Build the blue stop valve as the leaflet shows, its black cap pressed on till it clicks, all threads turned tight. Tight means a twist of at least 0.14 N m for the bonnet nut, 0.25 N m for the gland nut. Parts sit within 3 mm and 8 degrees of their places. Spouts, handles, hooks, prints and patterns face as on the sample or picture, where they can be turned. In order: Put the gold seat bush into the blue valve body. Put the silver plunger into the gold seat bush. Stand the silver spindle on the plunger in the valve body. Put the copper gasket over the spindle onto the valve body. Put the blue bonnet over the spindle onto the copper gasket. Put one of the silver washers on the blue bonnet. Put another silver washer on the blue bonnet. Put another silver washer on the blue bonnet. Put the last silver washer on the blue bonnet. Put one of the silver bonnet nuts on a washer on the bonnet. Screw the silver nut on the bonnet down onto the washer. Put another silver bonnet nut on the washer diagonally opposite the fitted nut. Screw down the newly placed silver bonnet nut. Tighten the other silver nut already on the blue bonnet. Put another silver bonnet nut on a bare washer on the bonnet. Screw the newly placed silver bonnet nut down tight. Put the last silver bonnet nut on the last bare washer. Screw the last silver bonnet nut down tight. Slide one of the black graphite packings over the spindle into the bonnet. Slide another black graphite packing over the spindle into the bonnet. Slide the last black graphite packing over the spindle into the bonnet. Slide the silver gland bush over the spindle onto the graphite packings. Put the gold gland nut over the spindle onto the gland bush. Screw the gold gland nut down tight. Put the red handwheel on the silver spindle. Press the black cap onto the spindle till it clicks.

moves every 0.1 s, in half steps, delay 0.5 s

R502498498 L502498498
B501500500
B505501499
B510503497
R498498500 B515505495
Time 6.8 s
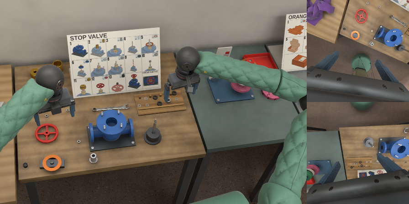C552 R559843523500600500408500462110e681806495 L445824473500600500592500539110e385786363

B519506494
B523507494
B527508493
B530509491
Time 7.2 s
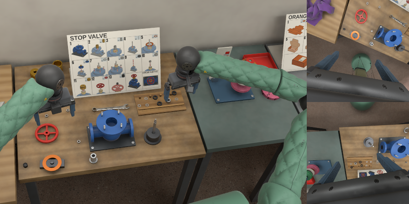C552 R559843525500600500407500462110e681806496 L444823476500600500592500538110e384786365

B533509490
B535510490
B535510490
B536510490
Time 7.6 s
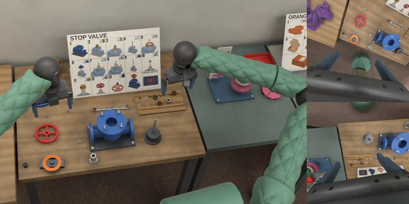C552 R555843533500600500407500464110e677806502 L440824486500600500593500536110e379786376

B535510491
L501494496 B533510491
B532509490
B528508492
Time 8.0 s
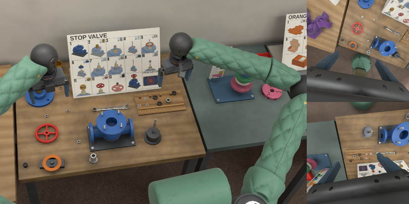C552 R552843546500600500406500467110e673806510 L435824502500600500594500534110e371786393

B526508493
B521506494
B518505495
B513504496
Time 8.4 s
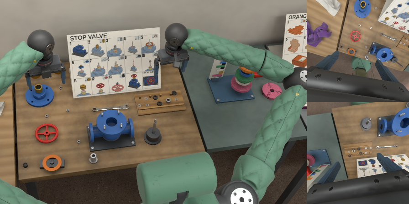C552 R549843557500600500405500469110e669806518 L431824516500600500595500531110e364786409

B508503497
hold
hold
hold
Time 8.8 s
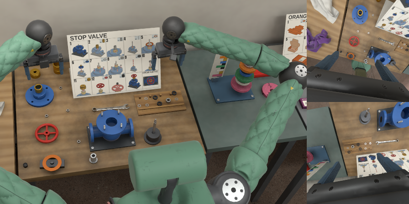C552 R547843564500600500404500471110e666806524 L428824525500600500595500530110e359786420

hold
hold
hold
hold
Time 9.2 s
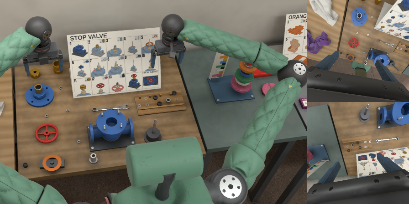C552 R547843565500600500404500471110e665806525 L428824527500600500596500529110e358786423

hold
L497506508500500500460
L493516523500500500460
L487530542500500500460
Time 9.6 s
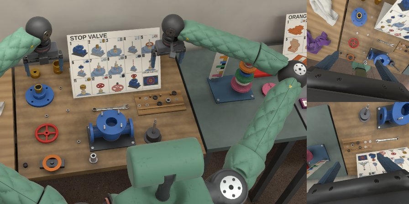C552 R547843565500600500404500471110e665806525 L428824527500600500596500529110e358786423

L483540557500500500467
L479552569e517518556
L474560582e522518562
L471566590
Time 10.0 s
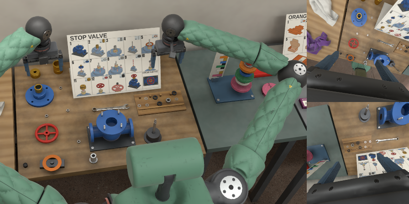C552 R547843565500600500404500471110e665806525 L427825529500600499596500529095e358787425

L472570596
L470572599
L469574601e537536580
L469572601e543536583
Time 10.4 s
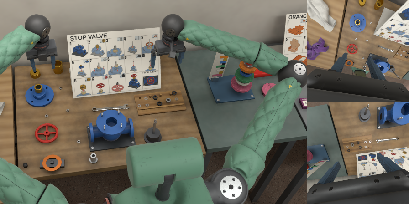C552 R547843565500600500404500471110e665806525 L423836544500600499596500529062e361790434

L468570599e547540585
L470572599e552548588
L472572598e558552591
R500498498 L483570591e562550587
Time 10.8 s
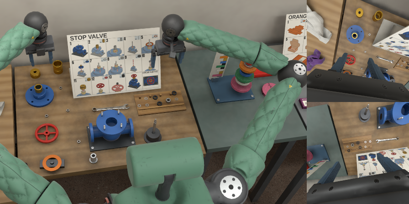C552 R547843565500600500404500471110e665806525 L416852565500600499596500529062e366796448

L496570581
L513564569
L526562559
L538558547
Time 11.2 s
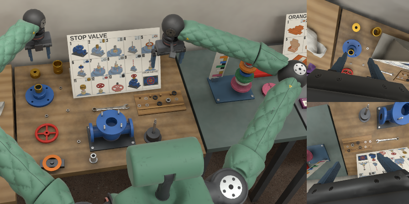C552 R547843565500600500404500471110e665806525 L410867585500600499596500529062e375804463

L545552539
L545540524
L542534515
L531528508
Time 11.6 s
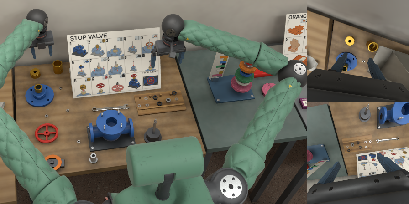C552 R547843565500600500404500471110e666806525 L411881601500600499596500529062e385812477

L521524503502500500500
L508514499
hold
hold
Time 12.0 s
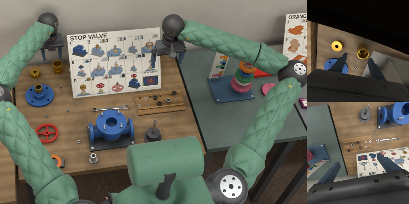C552 R547843565500600500404500471110e666806525 L421891607500600499596500529062e392818484

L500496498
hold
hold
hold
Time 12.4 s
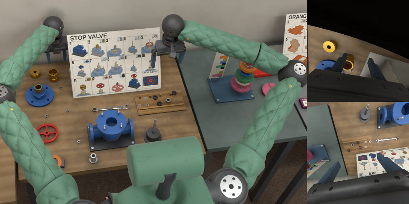C552 R547843565500600500404500471110e665806525 L423895608500600500596500529062e394820485

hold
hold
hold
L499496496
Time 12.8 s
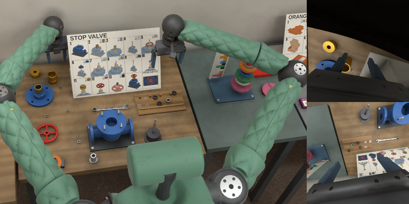C552 R547843565500600500404500471110e666806525 L423895608500600500596500529062e394820485

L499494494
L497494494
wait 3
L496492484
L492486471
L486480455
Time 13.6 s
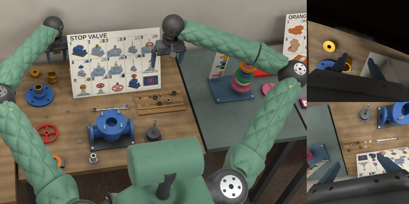C552 R547843565500600500404500471110e665806525 L423895608500600500596500529062e393819485

L485480447
L483482444e470492472
L485488445e472494471
L488500453e479504480
L489510465500500500500
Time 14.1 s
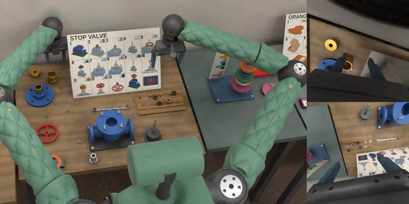C552 R547843565500600500404500471110e665806525 L422893604500600500596500529062e389818481

L493518479
L497518492
hold
L500500498
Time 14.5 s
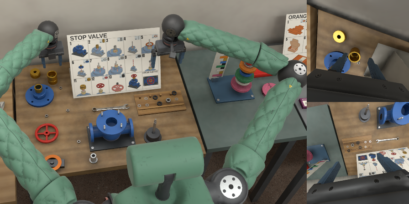C552 R547843565500600500404500471110e666806525 L419891592500600500596500529062e380814472

hold
hold
hold
hold
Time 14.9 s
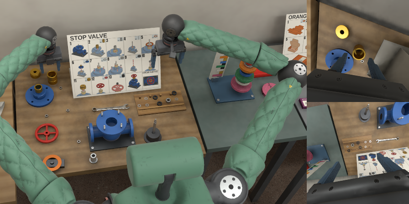C552 R547843565500600500404500471110e665806525 L418895590500600500596500529062e379816471

hold
hold
L502508500
L504518501
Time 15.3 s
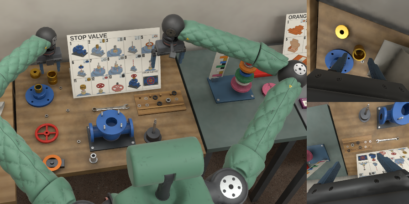C552 R547843565500600500404500471110e665806525 L418895590500600500596500529062e379816471

L504528501
L502530500
L500526498
L498518498
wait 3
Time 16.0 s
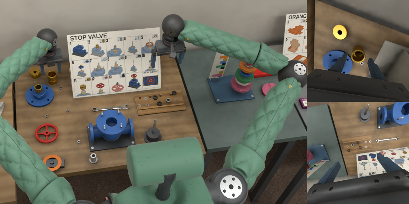C552 R547843565500600500404500471110e665806525 L419899591500600500596500529062e379819472

L500498498
hold
hold
hold
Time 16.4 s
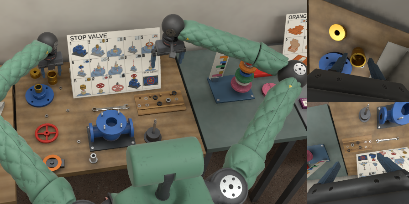C552 R547843565500600500404500471110e666806525 L419903591500600500596500529062e379820472

L500498498
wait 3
L500496498500500500460
L500496498500500500460
L499498496500500500460
L499498496500500500490
L499498496500500500490
L500498498500500500490
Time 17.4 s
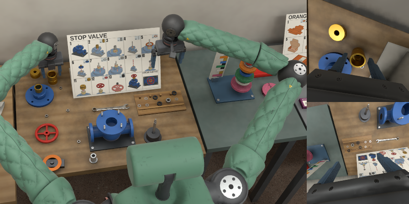C552 R547843565500600500404500471110e666806525 L419903591500600500596500529062e380820472

hold
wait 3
L499480496
L501458496
L507434491e509476505
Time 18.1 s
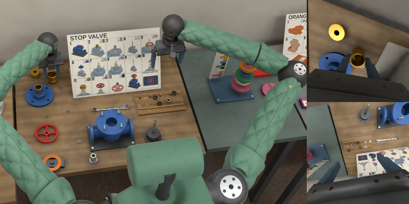C552 R547843565500600500404500471110e665806525 L419903591500600500596500529045e380820473

L514418482e506468501
L524412469e501462494
L537416457
L551426445
L564436433
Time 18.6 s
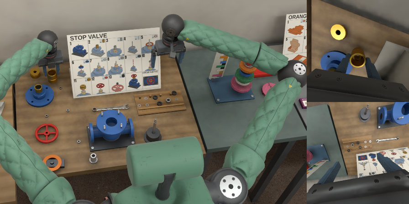C552 R547843565500600500404500471110e666806525 L420895590500600500596500529045e379817472

L574448420
L585454410e492478483
L592460403e496474486
L594462401e498474488
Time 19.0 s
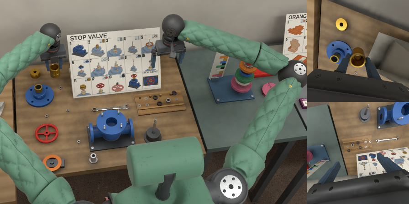C552 R547843565500600500404500471110e666806525 L429879581500600500596500529045e377808466

L592462401e501478492
L594464401e506478497
L596462399e508478501
L594464401e513476506
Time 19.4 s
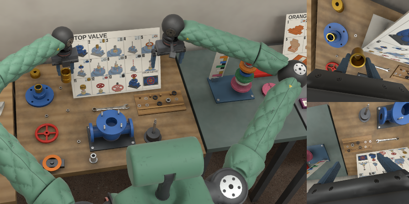C552 R547843565500600500404500471110e666806525 L444872565499600500596500529045e374801461

L592466401e517474510
L589470408e522476515
L580480417e522482517
L569492427e521488520
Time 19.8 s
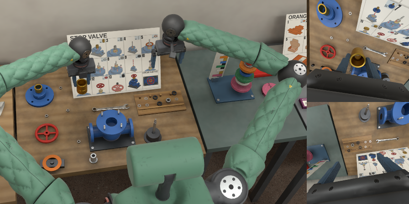C552 R547843565500600500404500471110e665806525 L463865546499600500596500529045e373795458

L557506438500500498500e519496522
L544516452e517502522
L530530466
L517540478
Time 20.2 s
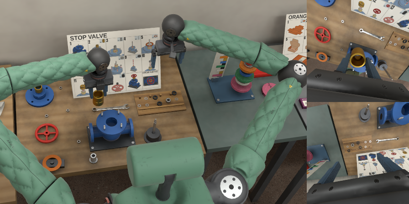C552 R547843565500600500404500471110e665806525 L482860527499600500596501529045e377788459

L509538489
L501528496
L499514496
hold
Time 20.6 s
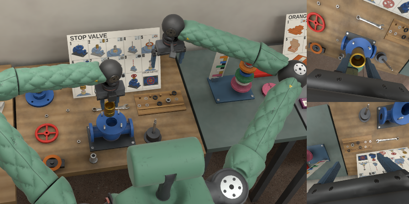C552 R547843565500600500404500471110e665806525 L491864517500600500596500529045e380787462

hold
hold
hold
hold
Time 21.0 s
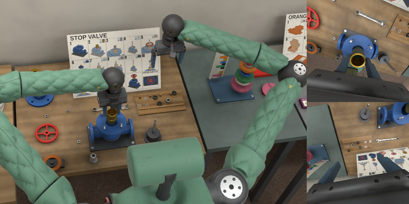C552 R547843565500600500404500471110e665806525 L492871516500600500596500529045e380791464

hold
L500498498
L500502500
L500504500
L500506498
L500506498
L500506498
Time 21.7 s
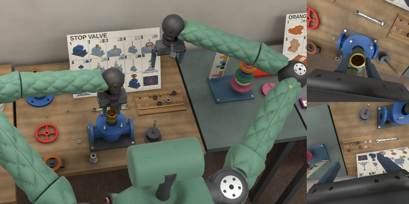C552 R547843565500600500404500471110e665806525 L492871516500600500596500529045e380791464

L500506498
L499506496e505506507
L498506496
L498506496
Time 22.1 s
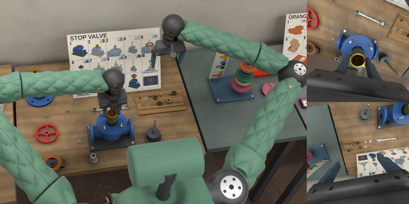C552 R547843565500600500404500471110e665806525 L493873517500600500596500529045e380792465

L500508498
L500506498
L500506498
L498506498
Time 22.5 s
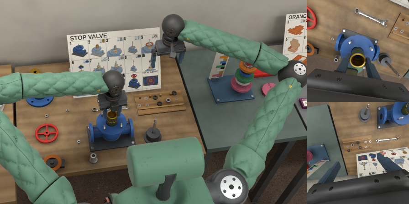C552 R547843565500600500404500471110e665806525 L493875517500600500596500529045e381792465

L498506498
L499506496
L499506496
L500506498
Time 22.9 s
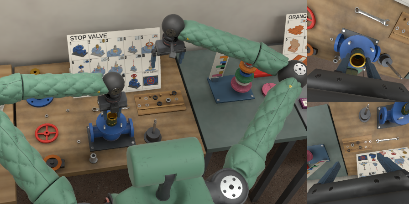C552 R547843565500600500404500471110e665806525 L493877517500600500596500529045e381794466

L500506498
L500506498
L498506498
L498506496
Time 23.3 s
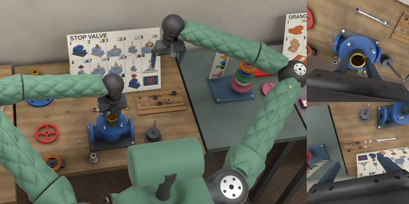C552 R547843565500600500404500471110e665806525 L493879517500600500596500529045e381795466

L499506496
L500506498
L500502498
hold
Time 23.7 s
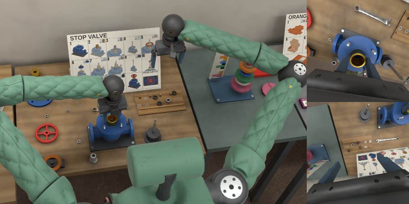C552 R547843565500600500404500471110e665806525 L493882517500600500596500529045e381796467

hold
hold
L498498498500500500513
hold
